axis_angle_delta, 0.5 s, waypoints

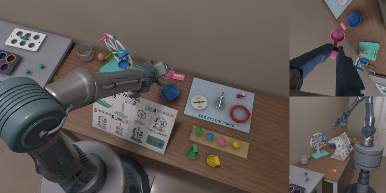R 525 -138 372, 67 -4 -74, -45 77 -46, 15. Base. Camera 41 -287 1161, 39 19 -90, 37 -93 -3

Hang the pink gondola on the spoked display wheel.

position: 1.9 19.7 2.9; rotation: 0.68 -0.18 -0.71 23.9; gripper: 0.0
base: 0.0 0.0 0.0
